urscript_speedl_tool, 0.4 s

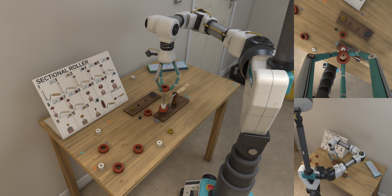R 89 592 886, 1 100 0, 68 0 74, 40, tips 0 -25 198, 23 14 199, -23 14 199. Base. Camera 1555, 0 59 80, 100 -1 0

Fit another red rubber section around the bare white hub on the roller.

speedl(in_tool([-0.001, -0.003, 0.137, 0.00, 0.00, 0.00]), a=5)
rq_move(218)
set_thumb([0.000, 0.000, 0.000])
set_index([0.000, 0.000, 0.000])
set_middle([0.000, 0.000, 0.000])
set_base([0.000, 0.000, 0.000])
